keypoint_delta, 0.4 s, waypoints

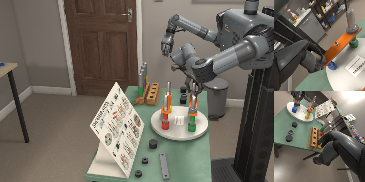R 203 682 1888, 0 100 0, -54 0 -84, 49, tips 16 14 123, 27 80 124, 6 80 125, -13 40 67. L 299 744 1416, 0 100 0, -91 0 41, 29, tips 14 -25 123, 26 -71 125, 6 -69 124, -14 -43 56. Base. Camera 916, -1 46 89, 100 3 0

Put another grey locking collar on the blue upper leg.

R500500500502500504497500496t500500500i500501500m500500499r500500500 L498500499526501508472501488t503476492i499515496m500510497r500501501 B500500500
